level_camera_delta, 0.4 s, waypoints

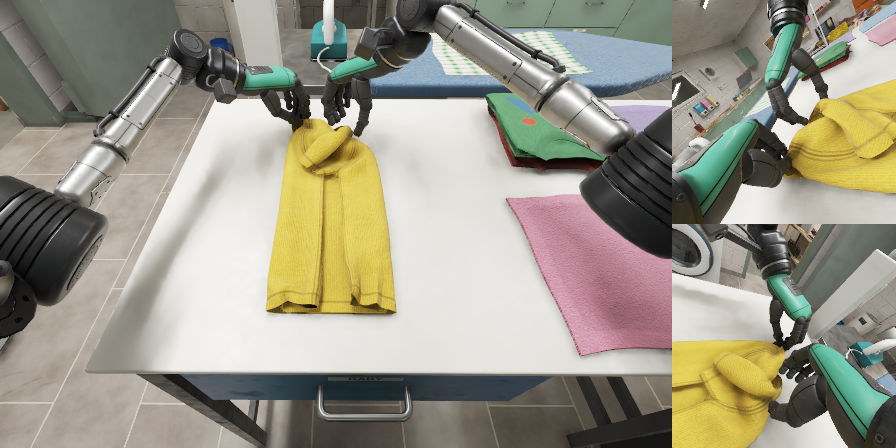R 18 331 522, -6 100 -7, -76 0 65, 43, tips 15 18 125, 21 76 125, 4 76 125, -13 77 122, -28 79 109. L -75 354 565, 32 94 14, -80 34 -49, 0, tips 17 -49 121, 18 -60 126, 3 -52 124, -12 -51 122, -27 -52 110. Base. Head 0 42. Camera 1282, 0 76 65, 100 0 0

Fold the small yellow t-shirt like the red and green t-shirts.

R500510500500500500499t500500500i500500500m500500500r500500500l500500500 L500500500t502475485i502525490m501507496r500500500l500500500 B500500500
